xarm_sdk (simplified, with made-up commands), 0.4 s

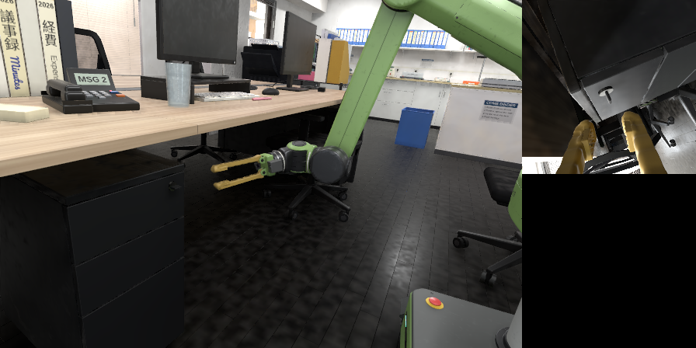R 845 161 579, 58 80 -15, -22 -2 -98, 28. Camera 441 835 868, 37 -87 -33, -91 -41 8
arm.set_servo_cartesian([845.1, 161.2, 579.4, -98.5, 9.6, -37.7])
arm.set_gripper_position(249)

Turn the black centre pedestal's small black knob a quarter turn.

arm.set_servo_cartesian([871.0, 220.8, 565.2, -91.0, 1.3, -36.5])
